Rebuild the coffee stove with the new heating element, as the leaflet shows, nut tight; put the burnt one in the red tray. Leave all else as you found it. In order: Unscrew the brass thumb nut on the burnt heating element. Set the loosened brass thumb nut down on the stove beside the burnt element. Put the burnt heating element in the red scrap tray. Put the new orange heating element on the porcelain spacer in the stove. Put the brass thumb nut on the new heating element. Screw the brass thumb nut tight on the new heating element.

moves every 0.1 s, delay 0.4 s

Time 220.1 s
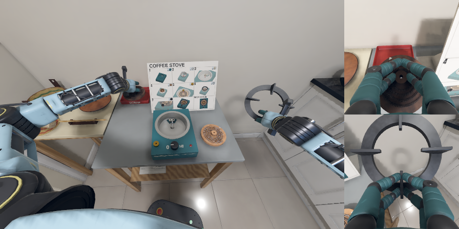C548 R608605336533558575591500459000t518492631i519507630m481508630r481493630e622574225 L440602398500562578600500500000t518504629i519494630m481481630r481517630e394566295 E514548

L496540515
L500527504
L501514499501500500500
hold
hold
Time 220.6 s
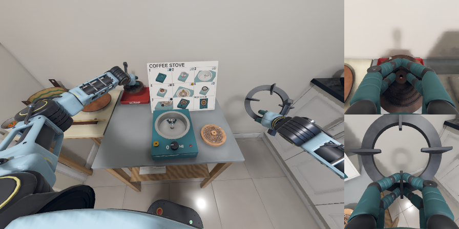C549 R608605336533558575591500459000t518492631i519507630m481508630r481493630e622574225 L433612419496562578600500505000t518504629i519494630m481481630r481517630e407571304 E514548

hold
hold
hold
hold
hold
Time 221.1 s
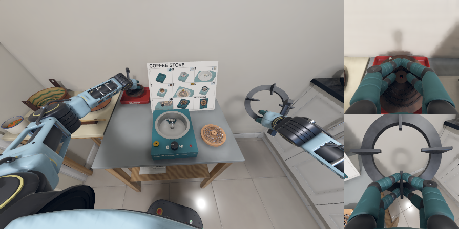C549 R608605336533558575591500459000t518492631i519507630m481508630r481493630e622574225 L433617420496562579600500505000t518504629i519494630m481481630r481517630e408573305 E514548

hold
L500508498
L500518498e507504503
L500524499499500500500
L499522499
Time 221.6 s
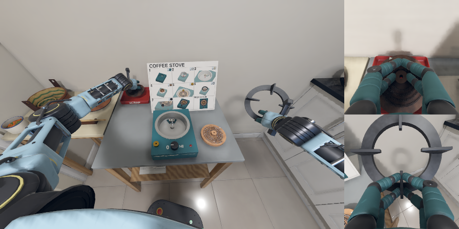C549 R608605336533558575591500459000t518492631i519507630m481508630r481493630e622574225 L433617419496562579600500505000t518504629i519494630m481481630r481517630e408573305 E514548

L500517498
L500512497
L499506497
hold
L500499498
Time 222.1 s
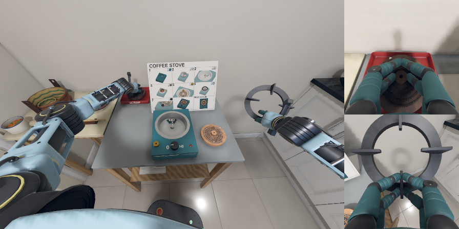C549 R608605336533558575591500459000t518492631i519507630m481508630r481493630e622574225 L433626420496562578600500505000t518504629i519494630m481481630r481517630e411575305 E514548

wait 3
Rt501530480i500457454
Lt500484490i500527481m500530484r500470484
L500498498499500500500t500496496i500513491m500519492r500482492
L500498499498500500500t500513501i500491499m500502499r500499499
L500499499497500500500t500521502i500480501m500493500r500508500
L500492498i500480503m500493501r500509501
L500477498m500493501r500509501
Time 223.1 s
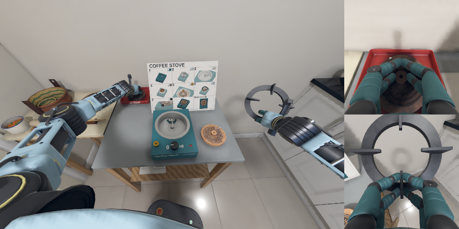C549 R608605336533558575591500459000t519493631i519507630m481508630r481493630e622574225 L433628420496562578600500505000t518504629i519495630m481481630r481517630e412576305 E514548

L501461494i500493501m500497501r500504501
L505448487500502500500m500499500r500501500
L511447474500504501500e472480489
L519457459500506501500
L525473446501507502500
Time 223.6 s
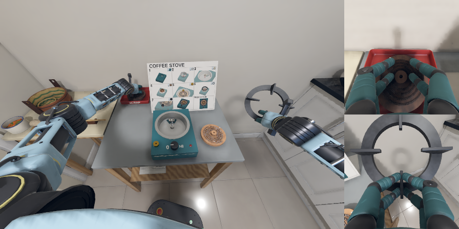C548 R608605336533558575591500459000t519493631i519507630m481508630r481493630e622574225 L433624420496565576600500505033t518525631i519476631m481474631r481526631e410574306 E514548

L529487439501508502500
L531496436501509502500
L531499435501509502500
L532501434501509503500
L532501434501509503500
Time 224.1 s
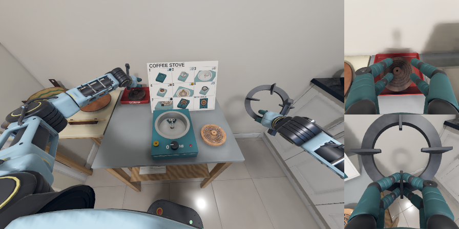C548 R608605336533558575591500459000t519493631i519507630m481508630r481493630e622574225 L440607406499564577600502499036t518526631i519474631m481474631r481526631e397567298 E514548

L532501434501509503500e487495485
L532501435502509502500e489495487
L534501437502509502500
L539501443501510503500
L546501451500511504500
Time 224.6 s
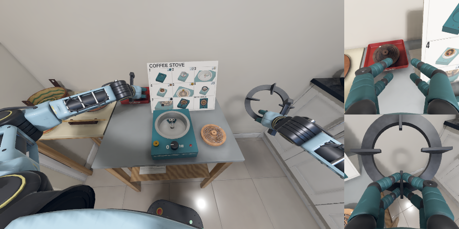C548 R608605336533558575591500459000t519493631i519507630m481508630r481493630e622574226 L453606380506562578599507487036t518526631i519474631m481474631r481526631e388566289 E514548

L555501460499513505500
L560500466497515506500
L562500466494516507500e537512534
L560499464492518508500e539507533
L557499459490521508500e538504529
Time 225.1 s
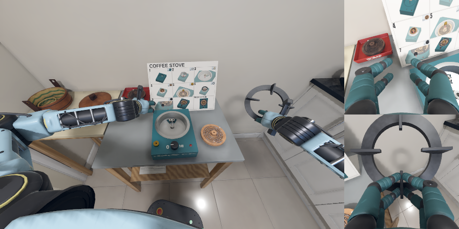C548 R608605337533558575591500459000t519493631i519507630m481508630r481493630e622575226 L469607357514560579596512474036t518526631i519474631m481474631r481526631e390568291 E514548

L556499460489523508500e538501527
L559499468488525508500
L563499479488527507500
L567499488488528505500
L569498493488528503500
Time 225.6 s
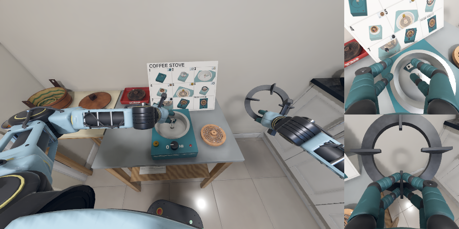C548 R608605336533558575591500459000t519492631i519507630m481508630r481493630e621575226 L494607342526569568585518450036t518526631i519474631m481474631r481526631e404572303 E514548

L569498495489528502500e552497516
L569498496490528500500e553495513
L569498497492529498500
R499498499501499500500 L568501497493528496500
R499498499 L565509498494527495500
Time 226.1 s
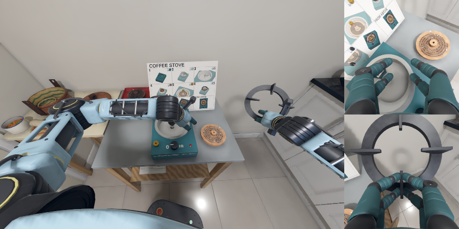C548 R608605336533558575591500459000t519492631i519507630m481508630r481493630e621574226 L521607334539582542558514420036t518526631i519474631m481474631r481526631e425572312 E514548

L556519498495523494500
L537530499497516495500
L519532499
L506523500
L500512500500501498500
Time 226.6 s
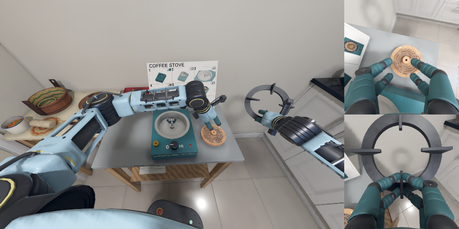C548 R608605336533558575592500460000t519492631i519507630m481508630r481493630e621574225 L549609332551585514522503403036t518526631i519474631m481474631r481526631e447572314 E514548

hold
hold
hold
L498514501500499500500
L498527502
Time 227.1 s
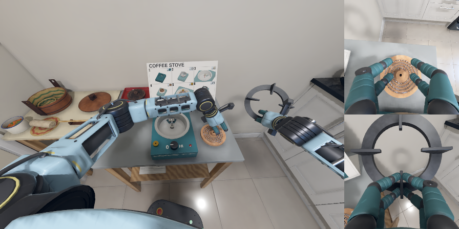C548 R608605336532558575592500460000t519492631i519507630m481508630r481493630e621574225 L557618332555583506511500401036t518526631i519474631m481474631r481526631e451577312 E514548

L498533501e502511495
L498527500501499500500
L498517500
hold
hold
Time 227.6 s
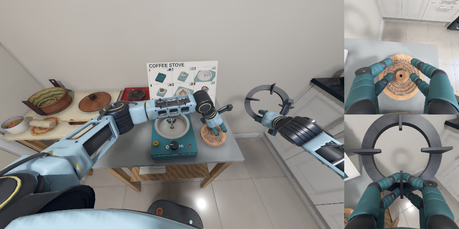C548 R608605336532558575592500460000t519492631i519507630m481508630r481493630e621574225 L557624333555583506512500401036t518526631i519474631m481474631r481526631e452580311 E514548

hold
L498501498
L498502498500501500500m500501500
hold
hold
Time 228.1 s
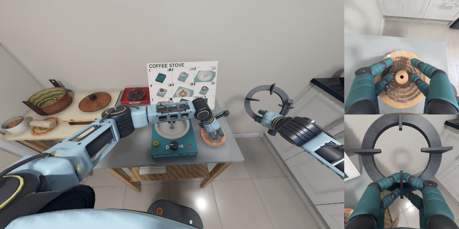C548 R608605337532558575592500460000t519492631i519507630m481508630r481493630e621574225 L557630333555583507513500401036t518526631i519474631m481473631r481526631e452581311 E514548

Ri500457455
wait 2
L498502499499500500500t500495500i500506500m500505500r500496500
L498502498
Lt500495500i500506500
Lt500495500i500506500m500506500r500496500
Lt500495500i500506500r500496500
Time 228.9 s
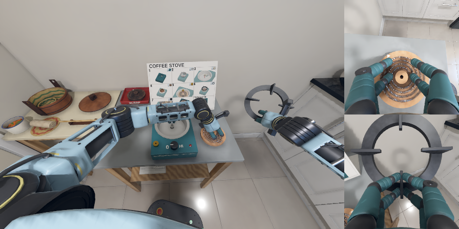C548 R608605337532558575592500460000t519492631i519507630m481508630r481493630e621574225 L557630333555583507512500401034t518525631i519475631m481473631r481526631e452581311 E514548

Lt500495500i500506499r500496500
Lt500495500i500506499m500506499r500501500
Lt500495500i500505500m500506499r500501500
Lt500495500i500504500m500506499
Lt500495500i500504500
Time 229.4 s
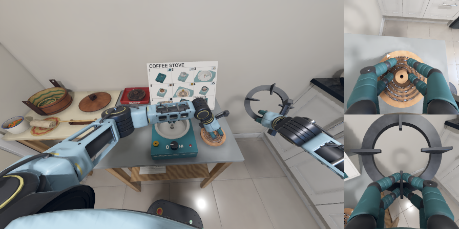C548 R608605337532558575592500460000t519492631i519507630m481508630r481493630e621574225 L557629333555583507512500401016t518517631i519484631m481475632r481521631e452581311 E514548

Lt500495500i500505500m500505500
Lt500495500m500505500
Lt500495500i500504500
Lt500499499i500502499m500503499r500497499
Lt500493496i500513494m500514496r500486496
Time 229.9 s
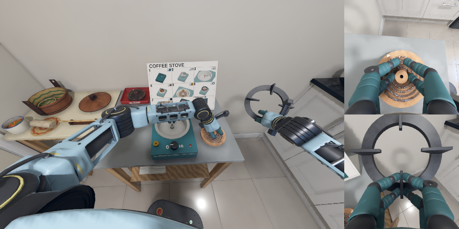C548 R608605337532558575592500460000t519492631i519507630m481508630r481493630e621574225 L557630333555583507512500401002t518509631i519491631m481479631r481521631e452581311 E514548

Lt501485491i500524486m500526489r500474489
Lt501480488i500530479m500533483r500467483
hold
Lm500532483
hold
hold
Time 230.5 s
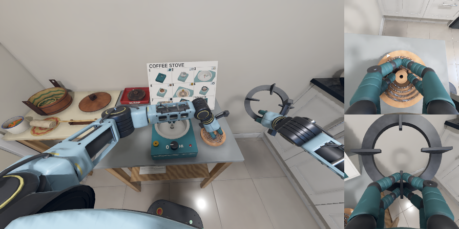C548 R608605337532558575592500460000t519492631i519507630m481508630r481493630e621574225 L557630333555583507512500401000t519505630i519495630m481481630r481518630e452581310 E514548

hold
L499489499
L499477499
L499463499
L498456498
L498453498
L499453498
L499455499e503478506
L499459499
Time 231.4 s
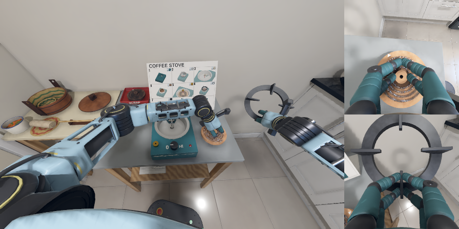C549 R608605336532558575592500460000t519492631i519507630m481508630r481493630e621574225 L557623332555583506512500401000t519505630i519495630m481482630r481518630e451578311 E514548

L498472499
L498484499
hold
hold
hold
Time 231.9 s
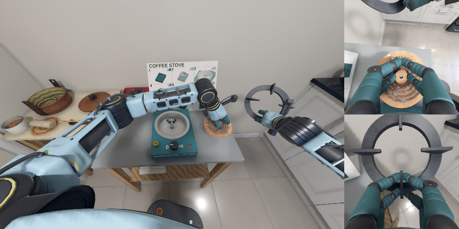C548 R608605336532558575592500460000t519492631i519507630m481508630r481493630e621574225 L557605332555583506512500401000t519505630i519495630m481482630r481518630e451570314 E514548

hold
hold
hold
hold
hold
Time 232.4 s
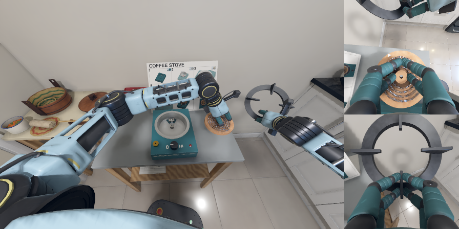C548 R608605336532558575592500460000t519492631i519507630m481508630r481493630e621574225 L557603332555583506512499401000t519505630i519495630m481482630r481518630e452569314 E514548

L488498500500495500500
L477498502500489500500
L466498504500484500500
L460498505500481500500
L457499506500480500500
L456499507500479500500
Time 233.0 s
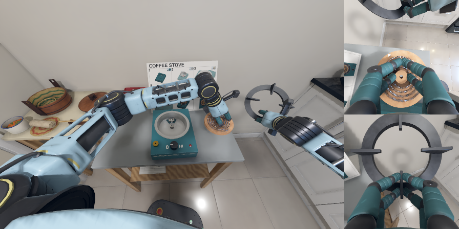C548 R608605336532558575592500460000t519492631i519507630m481508630r481493630e621574225 L554603333555583509516499401000t519505630i519495630m481482630r481518630e449570314 E514548

L456499507500479500500e465499497
Ri500457456 L456499507500479500500e466498496
L456499507500479501500e469495496
L456499506500479501500e470499494
L455498507500479501500e471499493
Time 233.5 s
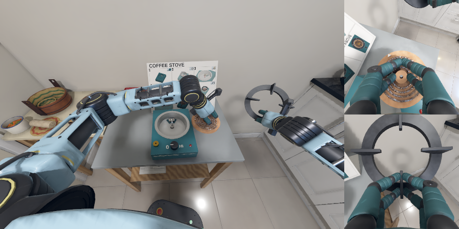C548 R608605336532558575592500460000t519492631i519507630m481508630r481493630e621574225 L538603336551583524543499410000t519505629i519495630m481482630r481518630e434571314 E514548

L456498507500479500500e472500492
L456498507500479500500e474498492
L456499507500479501500e475497492
L456499507500479501500
L458500507500480501500
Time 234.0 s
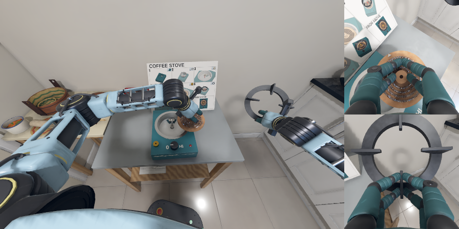C548 R608606336532558575592500460000t519492631i519507630m481508630r481493630e621574225 L520603340542582538567499426000t519505629i519495630m481482630r481518630e422570311 E514548

L465508505500483501500
L475516503500488500500
L486515501
hold
L497502499500499501500
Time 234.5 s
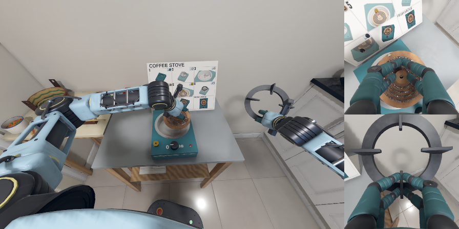C548 R608605336532558575592500460000t519492631i519507630m481508630r481493630e622574225 L503603343530582548585500448000t519505629i519495630m481482630r481518630e412570308 E514548

hold
hold
hold
hold
hold
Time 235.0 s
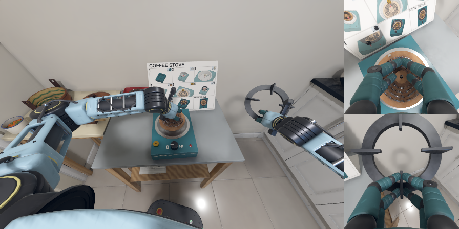C548 R608605336532558575592500460000t519492631i519507630m481508630r481493630e622574225 L500608344527583550588500453000t519505629i519495630m481482630r481518630e410571306 E514548

hold
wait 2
L500503499500499499500
L500507499
L500511499500498499500
L499511499
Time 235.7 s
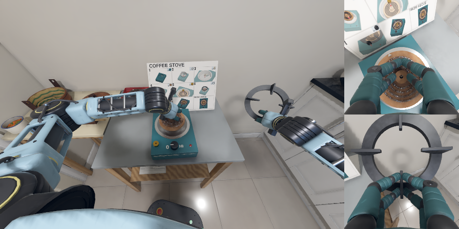C548 R608605336532558575592500460000t519492631i519507630m481508630r481493630e622574225 L500608344526583550588500453000t519505629i519495630m481482630r481518630e410571306 E514548

L499507499
L499503499
hold
hold
hold
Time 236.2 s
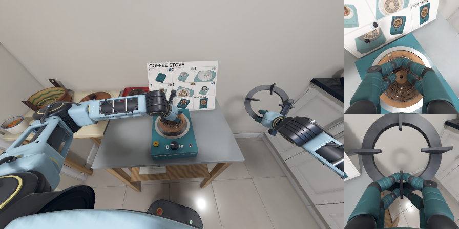C548 R608605336532558575592500460000t519492631i519507630m481508630r481493630e622574225 L500612344526582550589499455000t519505630i519495630m481482630r481518630e410573306 E514548

hold
Rt500531479i500457457
hold
hold
L499500498
L499506498
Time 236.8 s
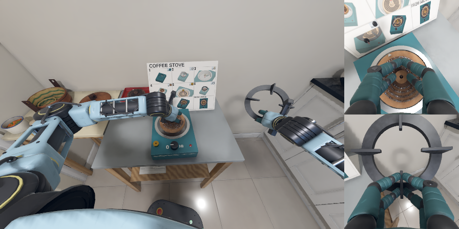C548 R608605336532558575592500460000t519493631i519507630m481508630r481493630e622574225 L500612344526582550589499455000t519505629i519495630m481482630r481518630e410573306 E514548

L499512498
L499515499
L498516498
L498520499499500500500e499504498
L498522500
L499508500
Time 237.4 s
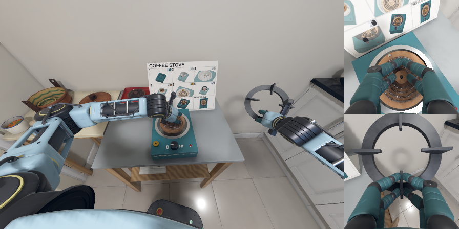C548 R608605337533558575592500460000t519493631i519507630m481508630r481493630e622574225 L500614345527582551589499455000t519505629i519495630m481482630r481518630e410574306 E514548

hold
L499500498
hold
hold
hold
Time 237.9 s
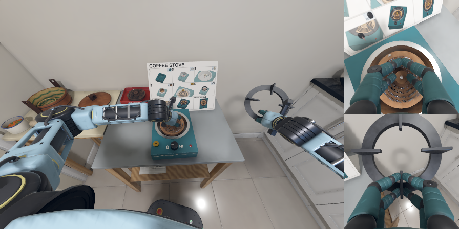C548 R608605336532558575592500460000t519493631i519507630m481508630r481493630e622574225 L500620345526582550589499455000t519505629i519495630m481482630r481517630e410576305 E514548

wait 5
L499500499499500500500t500483489i500527481m500531484r500471484
Lt500493495i500514490m500520491r500481491
L499500499498500501500t500511501i500493499m500503499r500498499
L499497499498500501500t500520502i500480501m500493501r500508501
L499483498498500501500t500519502i500479502m500492501r500509501
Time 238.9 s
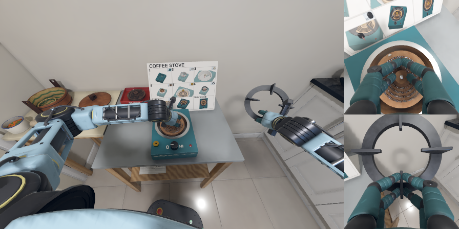C548 R608605337532558575592500460000t519493631i519507630m481508630r481493630e622574225 L500620345526582550589499455000t519505629i519495630m481482630r481517630e410576305 E514548

L497469495497499501500m500492501r500509501
L490465483492497502500i500493501m500496500r500504500
L482473469486495504500m500499500r500501500
L476485457481493505500r500499500e492488499
L473494452479492507500
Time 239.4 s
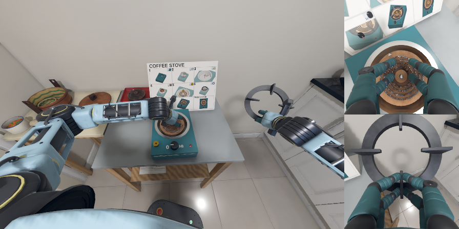C548 R608605336532558575592500460000t519493631i519507630m481508630r481493630e622574225 L500616344525584548589499455032t519525631i519477631m481475631r481526631e410574306 E514548

L471498450479491508500
L471500450478491508500
L471501449478491509500
L472502451479491509500
L476505457482492509500
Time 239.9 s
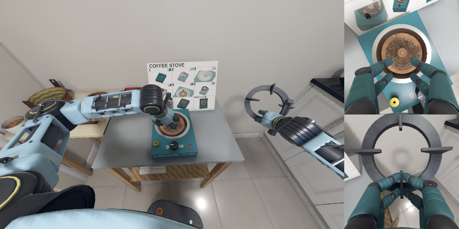C548 R608605337532558575592500460000t519493631i519507630m481508630r481493630e622574225 L491609328516594529593496464036t519526631i519474631m481473631r481526631e407570305 E514548

L481508466486493507500
L488507478490496505500
hold
hold
hold
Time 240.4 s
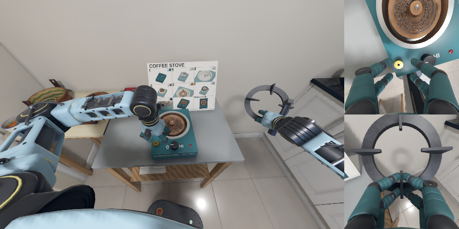C548 R608605337532558575592500460000t519493631i519507630m481508630r481493630e622574225 L481611310503600504597498476036t519526631i519474631m481473631r481526631e404570303 E514548

hold
hold
L498512498501500500500i500501500m500501500r500499500
L498523498t500496499i500507499m500506499r500494499
L498528498t499500500i500501500m500501500r500499500
L498524499t500500501
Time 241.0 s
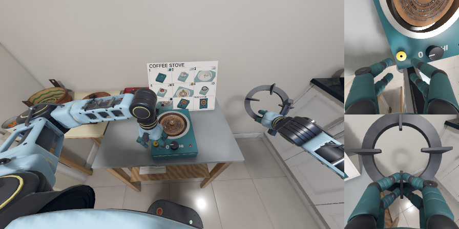C548 R608605337532558575592500460000t519493631i519507630m481508630r481493630e622574225 L479612307500600499597500478036t519526631i519474631m481473631r481526631e404571303 E514548

L499515499
Li500498500
hold
Lt500500499
hold
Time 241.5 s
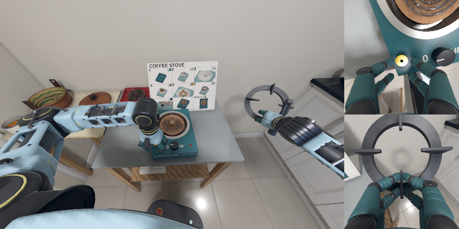C548 R608605337532558575592500460000t519493631i519507630m481508630r481493630e622574225 L479621307500600500597500478033t519525632i519476631m481475631r481524631e403574301 E514548

hold
Lt500496500i500505500m500505500r500496500
L498500499500499501500
Lt500496500i500505500
Lt500496500i500499500m500505500r500496500
L499500499500500500500t500496500i500499500m500505500r500496500
Lt500496500r500496500
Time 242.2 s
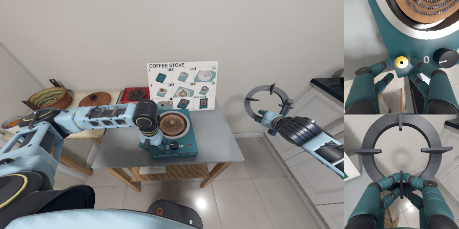C548 R608605337532558575592500460000t519493631i519507630m481508630r481493630e622574225 L479621307500600500597500478030t519523631i519477631m481477631r481524631e403574301 E514548

Lt500496500m500505500r500496500
Lt500496500m500505500r500496500
Lt500501500m500505500r500496500
L499501499m500505500r500496500
Lm500505500r500496500
